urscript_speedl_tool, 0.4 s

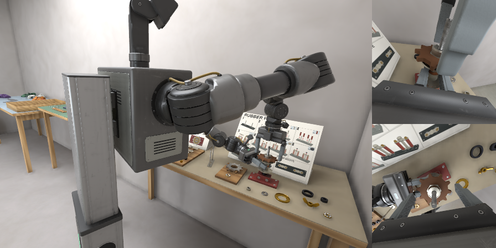R 399 345 780, 0 100 0, 65 0 -76, 100. L 399 405 780, 58 18 -79, -81 0 -59, 24. Base. Camera 488, 1 27 96, 100 -5 0

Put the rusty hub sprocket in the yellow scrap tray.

speedl(in_tool([0.000, 0.000, 0.016, 0.00, 0.00, 0.00]), a=5) # right
rq_move(96) # right
speedl(in_tool([0.000, 0.000, 0.000, 0.00, 0.00, 0.00]), a=5) # left
rq_move(228) # left
set_base([0.000, 0.000, 0.000])
